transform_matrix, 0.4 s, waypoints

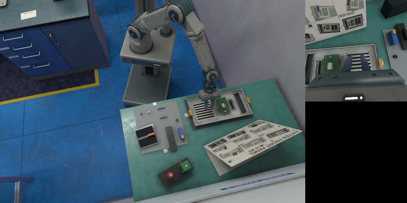R 440 496 109, 52 22 -82, 39 -92 0, 26. Base. Camera 878 271 1176, -36 -10 -93, -19 98 -3
matrix: 0.759 0.389 0.522 0.440 0.320 -0.921 0.221 0.496 0.567 -0.001 -0.824 0.109; gripper: 0.026
base: 0.000 0.000 0.000

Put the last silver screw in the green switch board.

matrix: 0.764 0.389 0.515 0.466 0.321 -0.921 0.220 0.347 0.560 -0.002 -0.828 0.110
